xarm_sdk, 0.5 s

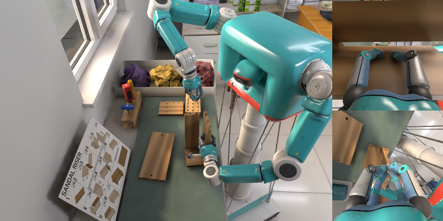R 291 -110 333, -18 7 -98, -63 76 17, 3, tips 0 -8 123, 9 0 123, 0 9 123, -7 0 123. L 288 -8 153, -42 -91 -1, 63 -30 72, 19, tips 0 19 122, 19 0 122, 0 -14 122, -13 0 122. Base. Camera 755 663 1090, -27 -68 -68, -90 43 -7
right.set_servo_cartesian([291.4, -110.0, 332.5, 170.4, -5.3, -139.2])
right.set_gripper_position(19)
right.move_thumb(0.0, -7.7, 122.5)
right.move_index(9.1, 0.0, 123.0)
right.move_middle(0.0, 8.6, 123.0)
right.move_ring(-7.0, 0.0, 123.1)
left.set_servo_cartesian([287.8, -7.9, 152.6, 90.6, 44.4, -24.6])
left.set_gripper_position(127)
left.move_thumb(0.0, 18.5, 121.6)
left.move_index(19.5, 0.0, 122.4)
left.move_middle(0.0, -13.7, 122.2)
left.move_ring(-13.5, 0.0, 121.8)
base.move(0.0, 0.0, 0.0)

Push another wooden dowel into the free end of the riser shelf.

right.set_servo_cartesian([277.7, -39.0, 317.4, 179.4, -0.1, -134.6])
right.set_gripper_position(0)
right.move_thumb(0.0, -0.6, 118.5)
right.move_index(-5.7, 0.0, 114.2)
right.move_middle(1.0, -4.5, 115.8)
right.move_ring(6.6, 0.0, 114.9)
left.set_servo_cartesian([287.4, -7.8, 153.3, 90.5, 44.2, -24.6])
left.set_gripper_position(25)
left.move_thumb(2.0, -5.5, 106.5)
left.move_index(-22.5, -4.0, 78.4)
left.move_middle(7.0, 25.3, 86.2)
left.move_ring(20.6, -5.0, 89.9)
